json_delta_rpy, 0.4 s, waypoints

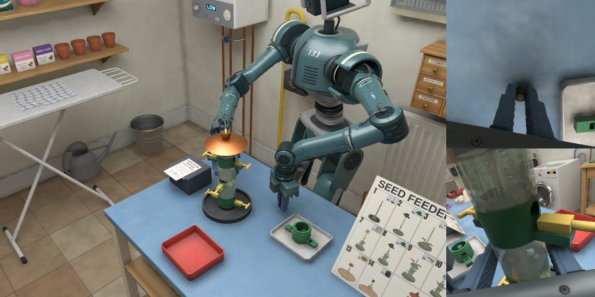R 547 270 1047, 26 95 -18, 97 -26 0, 57. L 382 356 914, -1 0 -100, 0 100 0, 14. Base. Camera 911 1218 1788, -29 -79 -54, -93 36 -2

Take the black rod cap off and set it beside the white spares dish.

{"right": {"position": {"x": -0.1, "y": 0.0, "z": 2.0}, "rotation": {"roll": 0.5, "pitch": -0.2, "yaw": 0.5}, "grip": 0.44}, "left": {"position": {"x": 0.0, "y": 0.0, "z": -10.0}, "rotation": {"roll": 0.0, "pitch": -0.2, "yaw": 0.8}, "grip": 0.27}, "base": {"forward": 0.2, "left": -0.3, "turn_left": 0.0}}
